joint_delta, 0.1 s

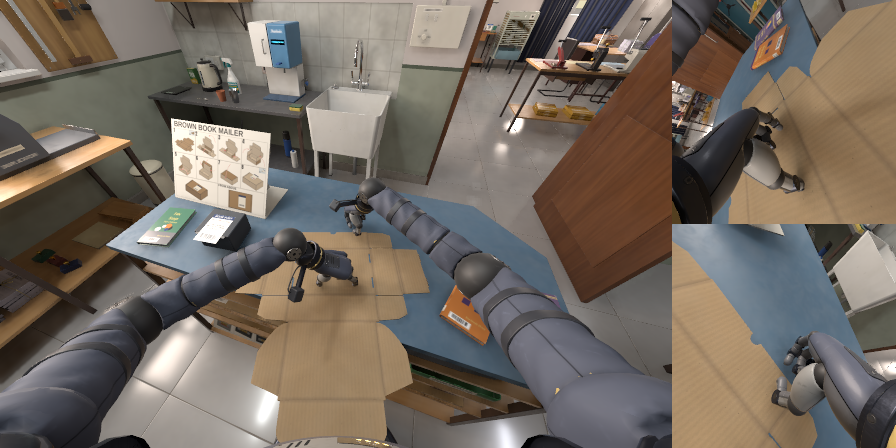R joints 58 12 -57 62 43 -71 19, 655 -61 14, -20 -7 -98, 92 34 -21, 10, tips 17 29 107, 18 65 108, 6 44 74, -10 40 66, -21 39 60. L joints 45 29 -64 105 63 -62 -31, 451 -5 16, 15 0 -99, -1 100 0, 58, tips 14 4 124, 15 -96 125, 6 -44 74, -10 -40 66, -21 -39 59. Torso joints 727. Base. Head 0 46. Camera 127 0 590, 70 0 -72, 0 -100 0

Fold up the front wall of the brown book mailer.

R493492498480493518499501t500499500i500500500m500500501r499500500l500500501 L491499496484504511485484t503493501i502497501m500500500r500500500l500500500 T499 B500500500
